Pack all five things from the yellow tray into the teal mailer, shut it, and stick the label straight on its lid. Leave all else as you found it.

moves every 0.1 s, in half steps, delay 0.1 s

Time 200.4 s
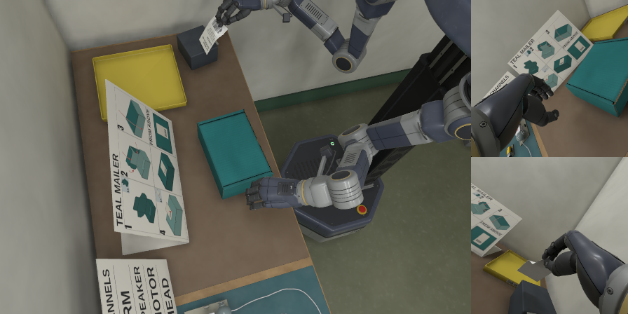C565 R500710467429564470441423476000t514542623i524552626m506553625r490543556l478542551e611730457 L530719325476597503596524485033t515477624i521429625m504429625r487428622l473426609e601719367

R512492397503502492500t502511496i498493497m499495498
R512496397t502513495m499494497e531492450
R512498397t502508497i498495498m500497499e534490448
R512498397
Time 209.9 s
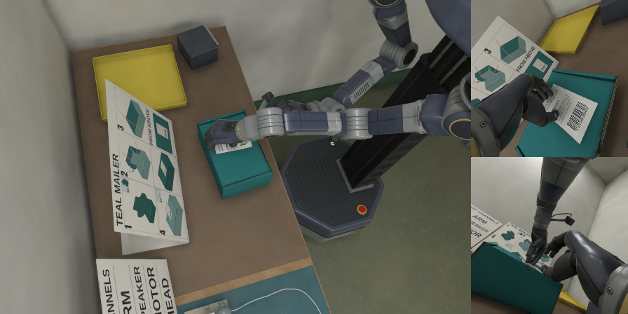C565 R539731386411534469468406489023t515527624i524566625m506566625r490540566l479539559e648719455 L504737375498600501595503468033t515477624i521429625m504429625r487428622l473426609e598714380

hold
hold
R500512500502500496500 L503500500
R499524501503498492500 L501490499500504497500
R496538501505498485500 L497488497500516500500i500499500m500498501
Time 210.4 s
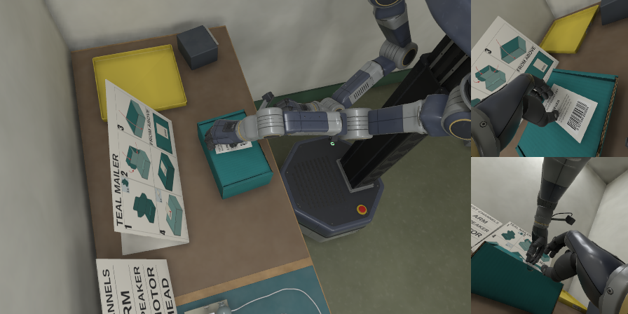C565 R538733386412535469467406488023t515527624i524566625m506566625r490540566l479539559e648719455 L504736374498600500595502468034t515478624i521427626m505428626r487428622l473426609e598714380

R494548503507498480500 L494490497500528500500i500502499m499501499
R496550501508498482500 L490494495500534500500m499502499
R494544500506498483500 L490498495500536500500
R492530500503498489500 L490500495501536501500
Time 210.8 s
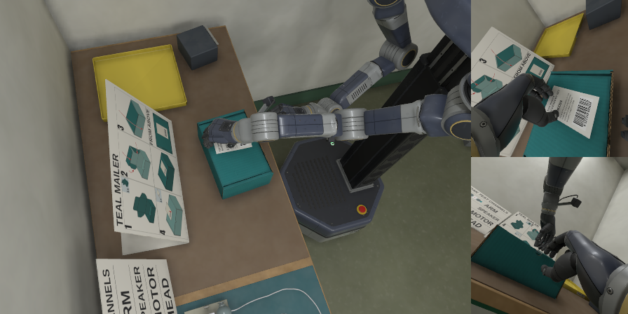C565 R537743386418548469455412483024t515527624i524566625m506566625r490540566l479539559e648719454 L503735374498600501587502451034t515478624i521428625m504428626r487428622l473426609e593711377

R490516498503498494500 L490500495501536501500
R492506497 L490498495501536501500
R496500498 L490498495500536500500
R499500499 L493498495500532500500
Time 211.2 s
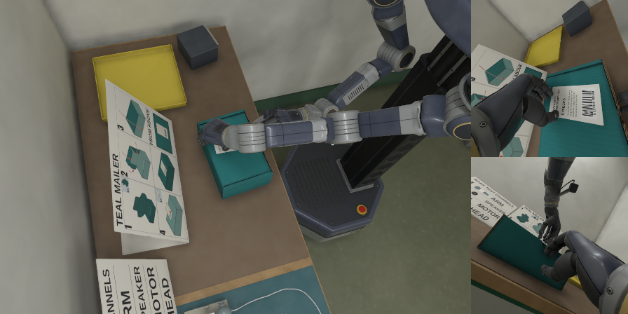C565 R535748386421553469451415481024t515527624i524566625m506566625r490540566l479539559e646720453 L500735373498600502570502429034t515478624i521429625m504428626r487428622l473426609e586706373

L494500497501526501500
L497504497501516501500
L501506499
L506510503e503500506
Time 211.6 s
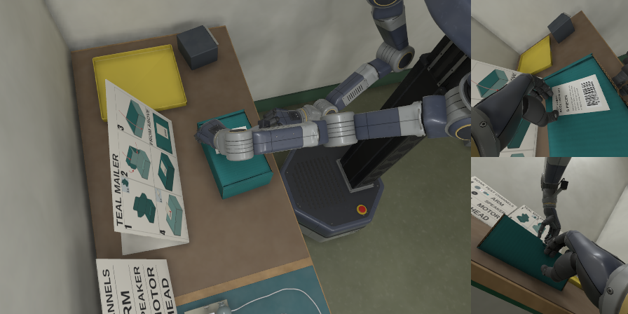C565 R534748386421553470451415481023t515527624i524566625m506566625r490540566l479539559e645720453 L498736372498600502554503416034t515478624i521429625m504428626r487428622l473426609e581702368

L511510506
R501498501 L524510508
L533510513
L538510514t504501501
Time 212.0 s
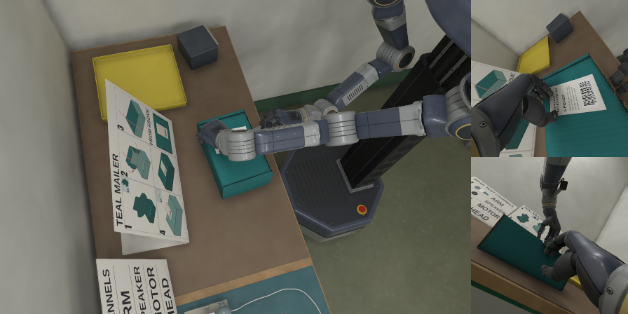C565 R534748386421553470451415481023t515527624i524566625m506566625r490540566l479539559e645720453 L500737373498600502554503416033t512477624i521429625m504428626r487428622l473426609e583704370

L540510515
L542510513t505502501
L542510513
L540510515t505503501
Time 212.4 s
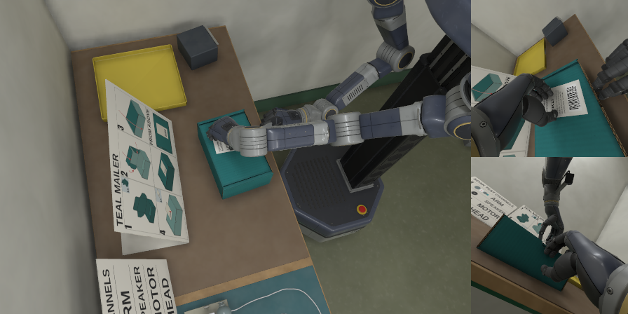C565 R534748386421553469451415481023t515527624i524566625m506566625r490540566l479539559e645720453 L508737376497600502554503416032t513476624i521429625m504428626r487428622l473426609e589709373

L540510515
L540510515
L540512515t504503501
L536512513
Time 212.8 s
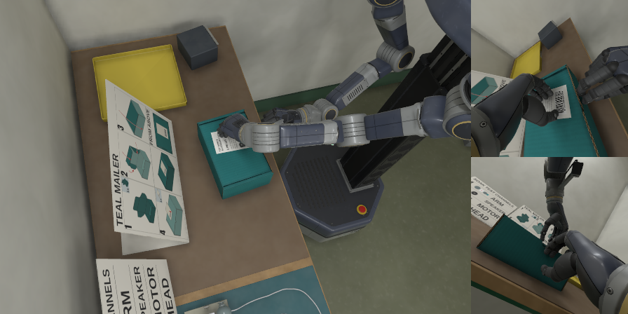C565 R534748386421553470451415481023t515527624i524566625m506566625r490540566l479539559e645720453 L515737379497600502554503416033t514477624i521429625m504428626r487428622l473426609e595713374

L531510510t504503501e522514509
Le514508506
L510510502t504504501
hold
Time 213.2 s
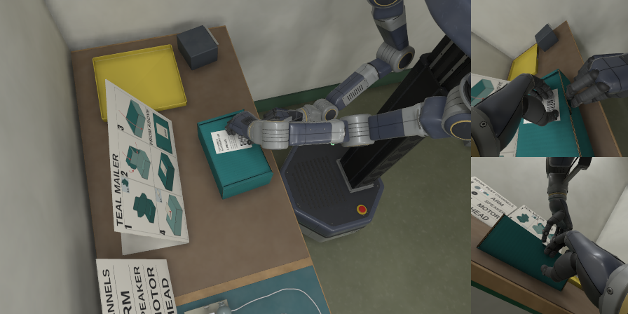C565 R534748386421553470451415481023t515527624i524566625m506566625r490540566l479539559e645720453 L521737381498600502554503416033t515477625i521429625m504428626r487428622l473426609e600716376

hold
R509498510t500495500i500505500m500505500 L507494499
R517494522 L507478493501496499500t505508500i500496500m500497500r500496500l500496500
R521486535t500488500i500512500m500512500 L511456476503490503500t500513499i500488500m500488499r500488500l500488500
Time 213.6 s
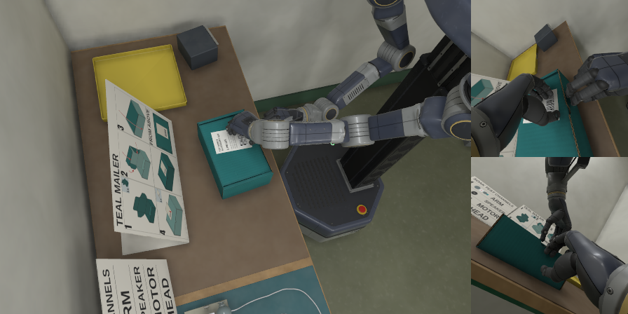C565 R535747387421553470451415481029t515525624i524568625m506569625r490540566l479539559e646720453 L521736380498600502555502416036t518480625i521429625m504428626r487428622l473426609e600716376

R519480548t500482500i500518500m500518500 L518444457504484504500t497515499i500483500m500485500r500483500l500483499
R512478554t500483500i500517500m500517500 L524448432505476506500m500487500
R503476554 L531458412508472509500e505506487
R499472552 L534464404510468508500e503506486
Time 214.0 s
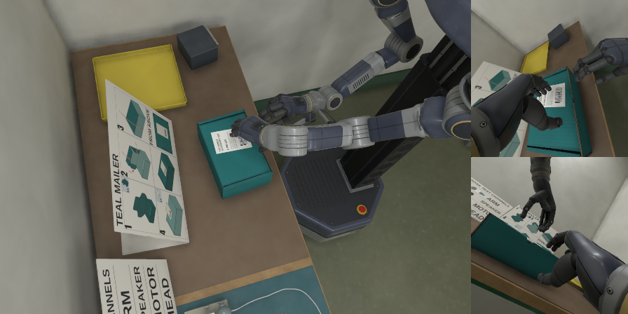C565 R538743398421553469451415481066t515507624i524587625m506588625r490540566l479539559e652716460 L525725369494600505566508425068t516495624i521412625m504412625r487411622l472409608e599716374

R498472551 L534464404510466508500t499500500e499504482
R498474551 L532466408508468509500e494502481
R498476548 L531470415507472507500
R498482537 L524476437505478506500
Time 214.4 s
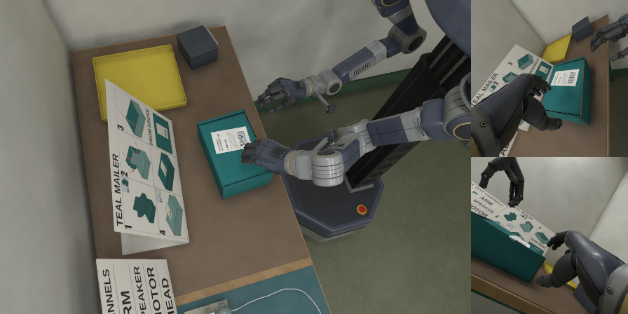C565 R538737409421553469451415481070t515504624i524589625m506589625r490540566l479539559e655713467 L532718348485598509581518445070t515496624i521411625m504411625r487410622l473408608e600717371

R499488523 L515484460503486503500
R499494511 L508494479
L503498494500498500500
hold
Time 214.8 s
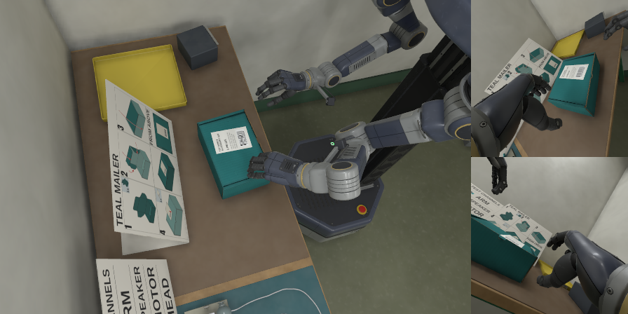C565 R537735414421553469451415481070t515504624i524589625m506589625r490540566l479539559e656711471 L535715340482598510586521453069t515496624i521411625m504411625r487410622l473408608e598717368

hold
hold
hold
hold
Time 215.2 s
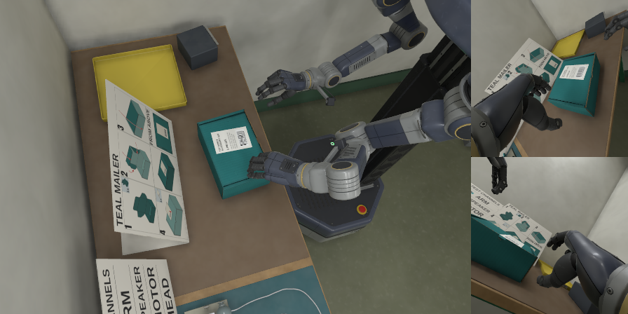C565 R537735414421553469451415481070t515504624i524589625m506589625r490540566l479539559e656711470 L535715340482598510586521453069t515496624i521411625m504411625r487410622l473408608e598717368

hold
L503498500
hold
hold
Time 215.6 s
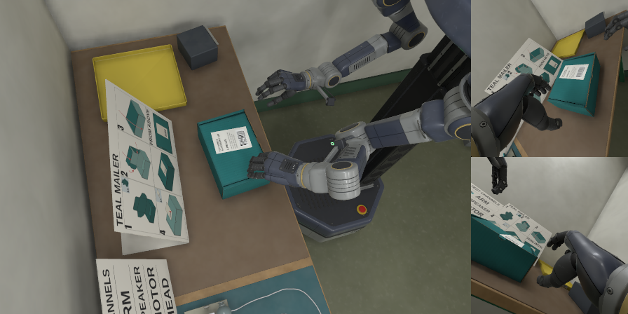C565 R537735414421553470451415481070t515504624i524589625m506589625r490540566l479539559e656711470 L535715340482598510586521453069t515496624i521411625m504411625r487410622l473408608e598717368

done
